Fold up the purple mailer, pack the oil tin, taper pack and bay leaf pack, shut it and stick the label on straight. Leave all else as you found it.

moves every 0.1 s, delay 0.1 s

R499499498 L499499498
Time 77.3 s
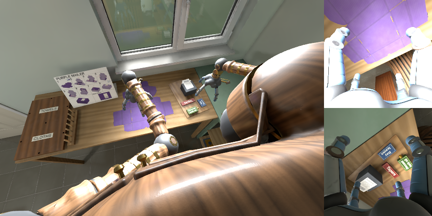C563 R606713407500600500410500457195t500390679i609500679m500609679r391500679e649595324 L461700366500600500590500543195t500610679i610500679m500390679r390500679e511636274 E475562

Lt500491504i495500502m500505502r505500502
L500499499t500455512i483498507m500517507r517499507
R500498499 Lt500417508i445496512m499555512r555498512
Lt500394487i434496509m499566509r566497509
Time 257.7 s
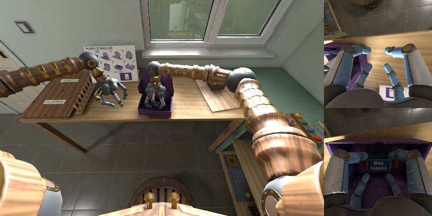C552 R497665394500600500438500579087t500447679i553500679m500553679r446500678e593582352 L437646380521598498423515438062t500541679i541500679m500459679r459500679e353566303 E500552

R506476469e512487499
R508479458e516491497
R507478462503500499500
R504474473506500499500
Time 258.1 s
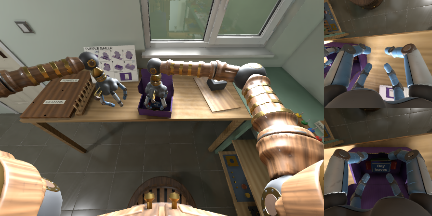C552 R499655380500600502438499579087t500447679i553500679m500553679r446500678e600575351 L437646380521598498423515438062t500541679i541500679m500459679r459500679e353565304 E500552

R498463488512500498500
R495453500519500497500e494462503
R492447506523500497500e489454503
R491446507524500497500
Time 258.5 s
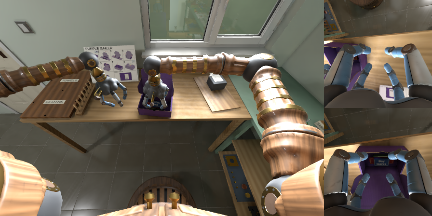C552 R498637378503597525438482576087t500447679i553500679m500553679r446500678e599559352 L436646380521598498423515438062t500541679i541500679m500459679r459500679e353566304 E500552

R493457506520500497500
R496471504513500498500
R499487502506500499500
R501496500
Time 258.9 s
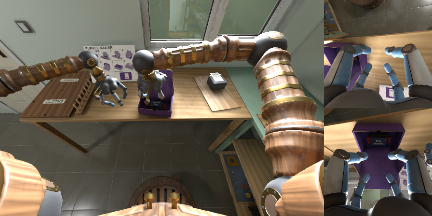C552 R495619381506587549437465569087t500447679i553500679m500553679r446500678e595549352 L437645380521598498423515438062t500541679i541500679m500459679r459500679e353565304 E500552

hold
hold
R502493507t500502500i498500500m500498500r502500500
R503485517t500508500i492500500m500492500r507500500
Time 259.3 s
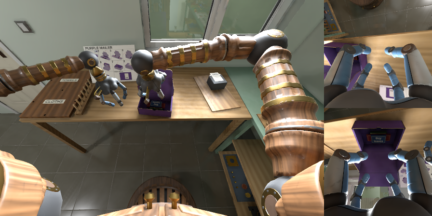C552 R495619382506587549437465569087t500447679i553500679m500553679r446500678e595548352 L437645380521598498423515438062t500541679i541500679m500459679r459500679e353565304 E500552

R505476529499500501500t500511500i488500500m500488500r511500500
R506469537t500506500r511500500e504489497
R506466542499500500500t500505500i495500500m500495500r504500500e501485497
R506467543498500500500t500500501i499500500m501500500e498488498
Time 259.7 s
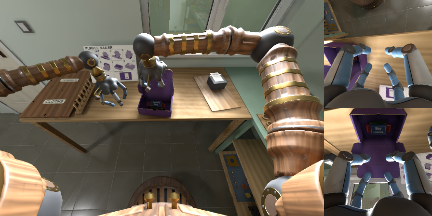C552 R497607396506588548437466570066t500457679i542500679m500542679r457500678e596543350 L437645380521598498423515438062t500541679i541500679m500459679r459500679e353565304 E500552

R506475542498500501500t500506498i492500497m500492497r507500498e495494500
R506486543499500501500t500501500i499500500m500499500r501500500
R506498543499500500500t500504499i495500499m500495499r505500499
R506506540498500500500t500509497i488500496m500488496r511500496
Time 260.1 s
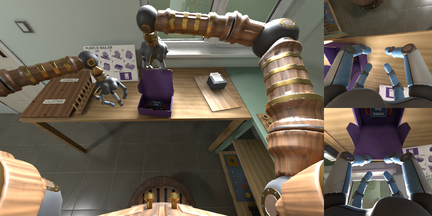C552 R499599413505589545437468571058t500461678i538500677m500538677r460500678e595541351 L436645380521598498423515438062t500541679i541500679m500459679r459500679e353565304 E500552

R505508529499500501500t500499501i502500501m500502501r499500501e491509504
R504509515500500501500
R502511501t500494502
R500513489503500500500
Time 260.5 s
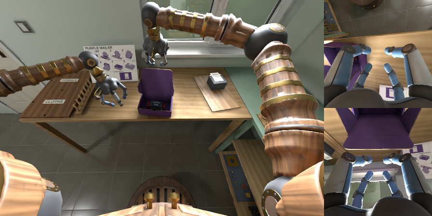C552 R501603427505591541437471572059t500461679i538500678m500539678r461500678e591546352 L437646380521598498423515438062t500541679i541500679m500459679r459500679e353565303 E500552

R499508479505500499500
R498503472507500499500e507498498
R497503469508500499500e508495497
R498505469509500499500i503499501
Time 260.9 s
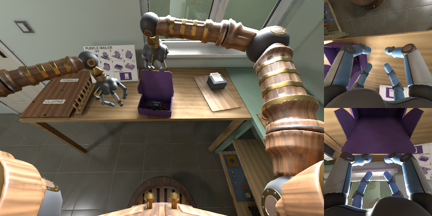C552 R499606418506587549437465569061t500460679i538501678m500540679r460500679e595545351 L436645380521598498423515438062t500541679i541500679m500459679r459500679e353565304 E500552

R498508469513500498500i504498501
R497511468516500497500
R498517470516500497500i506496502
R498523474514500497500i508496503e487505504
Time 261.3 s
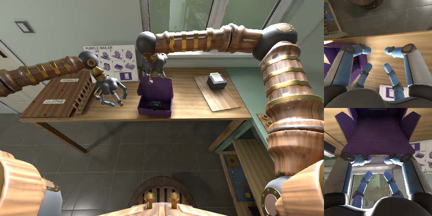C552 R498607405506575566436452561061t500460679i536503677m500540679r459500679e596544351 L436645380521598498423515438062t500541679i541500679m500459679r459500679e353565304 E500552

R499529478509501497500i509495503e485508505
R499530482505501498500i510494503
R499529485504501498500
R500529487505501498500i507497502
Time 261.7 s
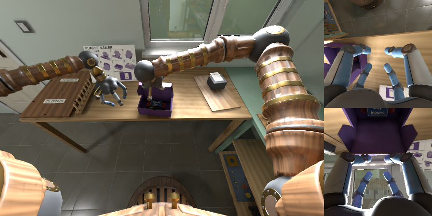C552 R497618396507567574435447555061t500460679i540499679m500540679r459500679e592549353 L437645380521598498423515437062t500541679i541500679m500459679r459500679e353565304 E500552

R501530492511501498500i506498502e480517506
R501529498517501497500t500498501
R501523503518500497500t500498501
R502516505516500498500
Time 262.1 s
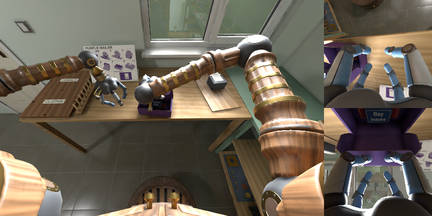C552 R497629394510552585434439545061t500460679i542499679m500540679r459500679e583556355 L436645380521598498423515438062t500541679i541500679m500459679r459500679e353565304 E500552

R502508504510500499500
Ri498502499
Ri495503499
Ri495502499m501500500
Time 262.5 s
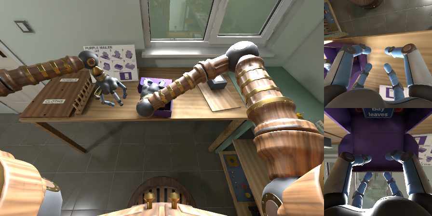C552 R497632396510541591433435537062t500459679i545498680m499541679r459501679e581559355 L437645380521598498423515438062t500541679i541500679m500459679r459500679e353565304 E500552

Ri497501499
Rr501499500
R502499499499500500500
R503491495494500501500
